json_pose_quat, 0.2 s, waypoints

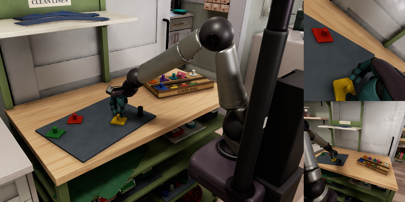R 524 203 55, 4 0 -100, 100 -6 4, 29, tips 15 25 124, 24 69 126, 6 69 125, -10 40 66, -21 39 60. Base. Camera -322 758 625, 67 -59 -45, -66 -75 2
{"arm": {"position": [0.524, 0.203, 0.055], "rotation": [0.012, 0.729, 0.685, 0.013], "gripper": 0.029, "thumb": [0.015, 0.025, 0.124], "index": [0.024, 0.069, 0.126], "middle": [0.006, 0.069, 0.125], "ring": [-0.010, 0.040, 0.066], "little": [-0.021, 0.039, 0.060]}, "base": [0.000, 0.000, 0.000]}

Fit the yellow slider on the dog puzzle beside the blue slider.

{"arm": {"position": [0.524, 0.202, 0.041], "rotation": [0.011, 0.729, 0.685, 0.014], "gripper": 0.026, "thumb": [0.015, 0.028, 0.124], "index": [0.024, 0.066, 0.126], "middle": [0.006, 0.066, 0.125]}}
